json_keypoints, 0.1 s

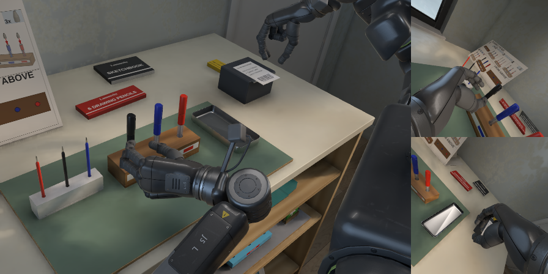R 389 -389 1002, 0 0 -100, 100 0 0, 22, tips 15 28 124, 24 65 125, 6 66 125, -10 40 66, -21 39 60. L 476 -18 917, 84 -50 -22, -52 -85 -7, 25, tips 15 -27 124, 24 -67 125, 7 -67 125, -10 -40 66, -21 -39 60. Base. Camera 136 432 1376, 35 -72 -60, -85 -51 12
{"right": {"points": [389.1, -389.7, 1122.1, 367.8, -389.4, 1002.2, 409.9, -389.4, 1002.1], "thumb": [15.1, 28.4, 124.4], "index": [24.0, 65.3, 125.0], "middle": [6.4, 65.7, 125.3], "ring": [-9.9, 40.3, 66.2], "little": [-21.3, 39.0, 59.7]}, "left": {"points": [375.5, 42.0, 943.8, 464.2, -36.9, 915.4, 487.6, 1.0, 918.4], "thumb": [15.1, -26.8, 124.3], "index": [23.9, -66.5, 124.9], "middle": [6.8, -66.5, 125.4], "ring": [-9.7, -39.9, 66.0], "little": [-21.0, -38.8, 59.7]}, "base": [0.0, 0.0, 0.000]}

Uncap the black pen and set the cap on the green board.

{"right": {"points": [389.2, -389.8, 1122.6, 367.9, -389.4, 1002.6, 409.9, -389.4, 1002.5], "thumb": [15.2, 28.1, 124.5], "index": [24.1, 65.6, 125.5], "middle": [6.4, 65.9, 125.4], "ring": [-9.7, 40.1, 65.6], "little": [-21.5, 38.9, 59.2]}, "left": {"points": [379.8, 40.5, 928.8, 471.3, -36.2, 903.4, 493.4, 3.1, 903.9], "thumb": [15.3, -26.9, 124.3], "index": [23.9, -67.2, 125.1], "ring": [-9.7, -40.2, 66.3], "little": [-21.5, -39.2, 59.3]}, "base": [0.0, -0.1, 0.000]}
